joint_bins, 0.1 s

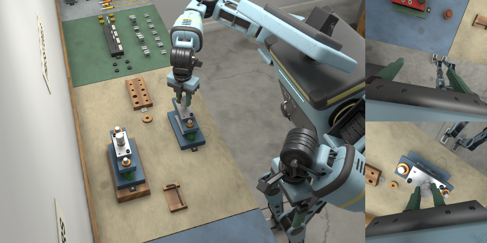R joints 134 44 -111 110 -75 80 18, 457 -211 1039, 0 1 -100, -69 73 1, 27. L joints 146 72 -92 109 112 -115 42, 376 398 1204, 0 0 -100, 0 -100 0, 110. Torso joints 457. Base. Camera 747 845 2060, -18 -67 -72, -95 29 -4

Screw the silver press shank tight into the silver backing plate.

130 128 126 129 127 126 170 0 128 128 128 128 128 128 128 255 128 128 128 128
